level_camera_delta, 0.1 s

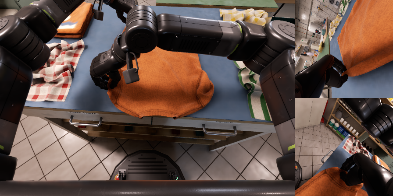R -122 385 249, -3 100 0, -100 -3 0, 1, tips 16 41 122, 21 58 124, 4 58 124, -13 55 122, -28 56 109. L -86 399 604, -4 92 39, -100 -1 -8, 1, tips 15 -40 123, 21 -56 125, 4 -56 125, -13 -52 122, -28 -54 110. Base. Head 0 56. Camera 1297, 0 88 47, 100 0 0

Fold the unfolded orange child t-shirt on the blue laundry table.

R500500500500500500499t500504499i500496499m500499499r500500500l500500500 L500500500500500500499t500498499i500501499m500500500r500500500l500500500 E500500
